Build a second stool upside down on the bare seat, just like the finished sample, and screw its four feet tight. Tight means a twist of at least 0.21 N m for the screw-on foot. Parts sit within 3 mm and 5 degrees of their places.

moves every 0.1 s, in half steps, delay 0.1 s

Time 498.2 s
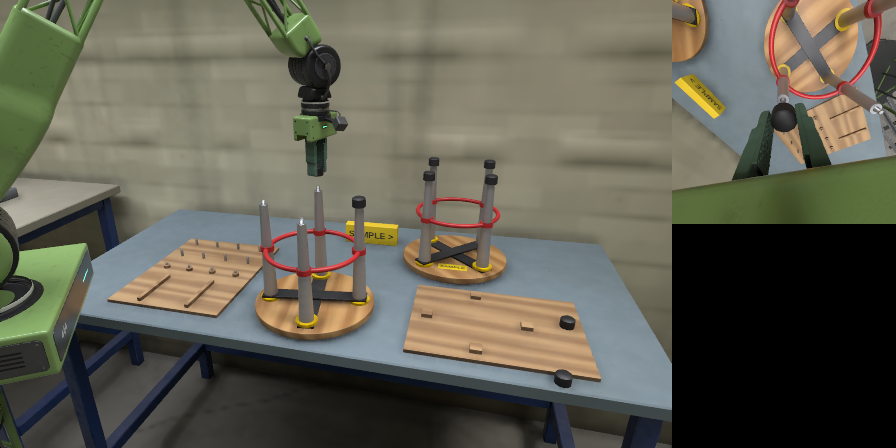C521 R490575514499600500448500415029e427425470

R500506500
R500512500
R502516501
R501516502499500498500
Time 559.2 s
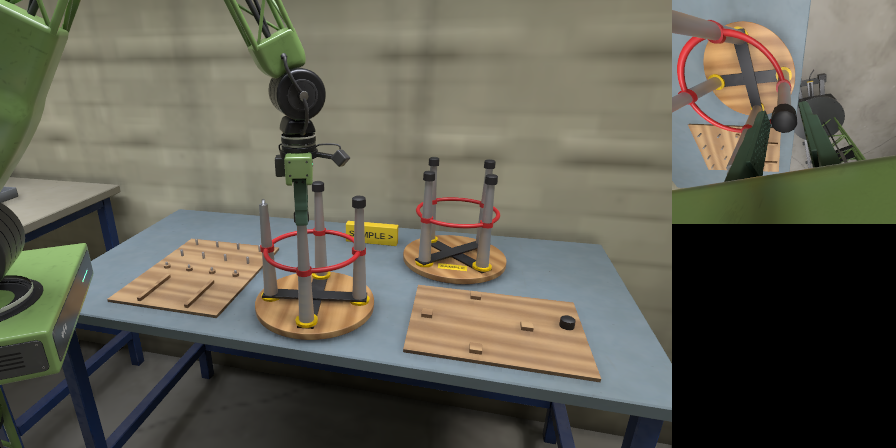C521 R484584462500600500503500400038e430420444

hold
R500500500500500500485
hold
hold
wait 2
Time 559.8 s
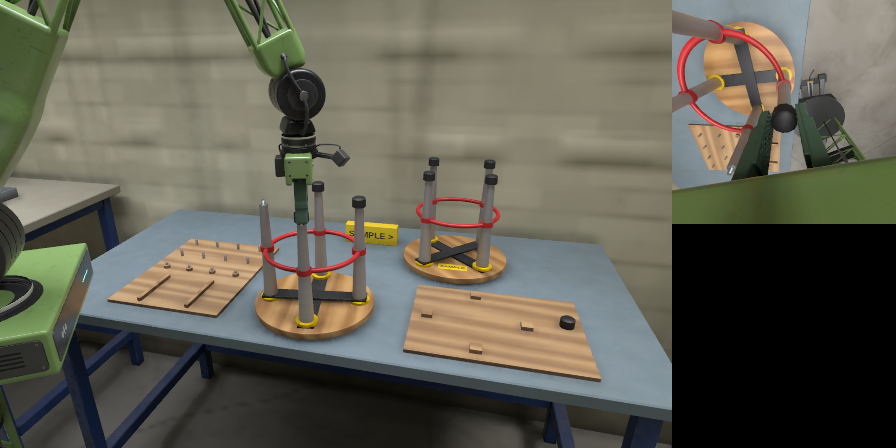C521 R484584462500600500503500400029e430420444

R500500500500500500492
hold
R500500500500524500500
R500500500500558500500
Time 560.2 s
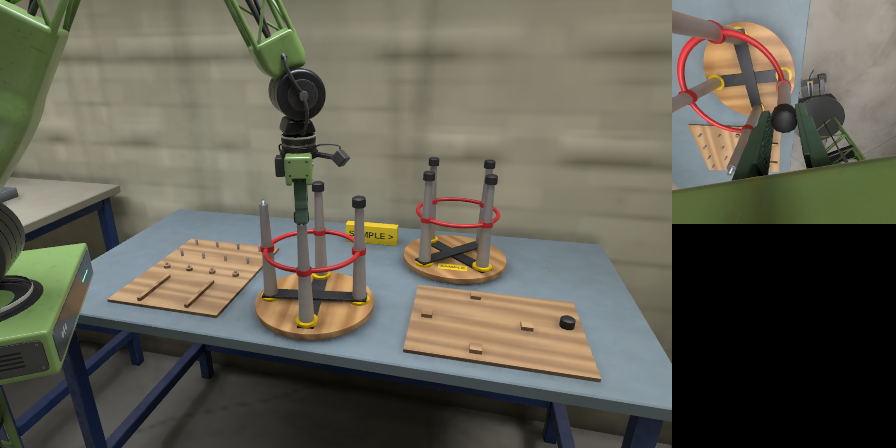C521 R484584462500600500501500400029e430420444

R500500500500574500500
R500500500500578500500
R500500500500578500500
R500500500500578500500
